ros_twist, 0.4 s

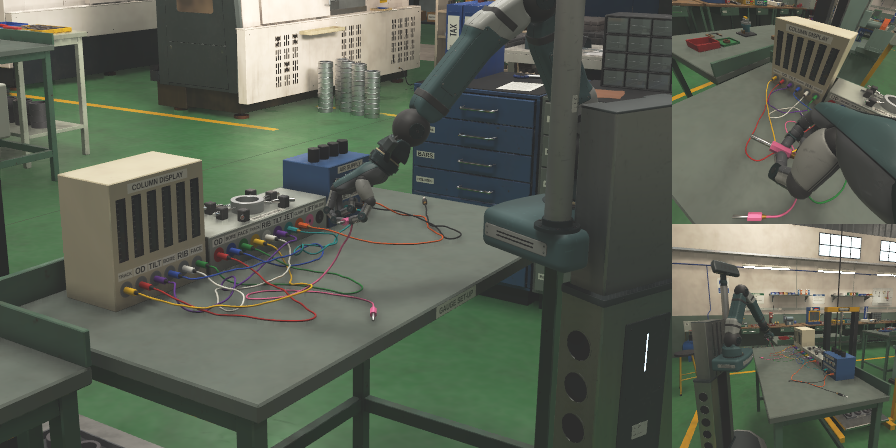R 191 497 174, -36 35 -86, 82 55 -12, 1, tips 19 35 106, 19 56 107, 6 45 63. Base. Camera -1464 1603 767, 80 -52 -28, -55 -84 0

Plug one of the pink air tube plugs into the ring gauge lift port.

twist: {linear: {x: 0.217, y: -0.050, z: -0.056}, angular: {x: -0.03, y: 0.41, z: -0.87}}
gripper: {position: 0.000}
thumb: {thumb_x: 0.000, thumb_y: 0.000, thumb_z: 0.000}
index: {index_x: 0.000, index_y: 0.000, index_z: 0.000}
middle: {middle_x: 0.000, middle_y: 0.000, middle_z: 0.000}
cmd_vel: {linear: {x: 0.000, y: 0.000}, angular: {z: 0.000}}
